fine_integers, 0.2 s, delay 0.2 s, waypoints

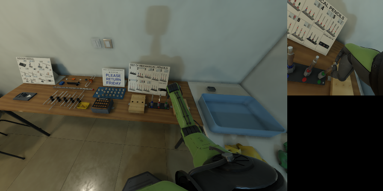R 621 -396 146, 7 -5 -100, 80 -60 9, 6, tips 18 32 106, 18 62 108, 7 43 73, -10 40 65. Base. Head -17 45. Camera 128 -24 737, 67 -20 -71, -29 -96 0
62106,-39635,14643,27405,13696,617,584,1769,3174,10636,1779,6224,10794,671,4292,7251,-992,4003,6454,0,0,0,-2933,7910

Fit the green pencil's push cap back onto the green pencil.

62010,-39627,15432,27537,13609,575,594,1766,3175,10599,1772,6159,10783,569,4340,7392,-994,4046,6613,-8,0,-6,-2929,7913
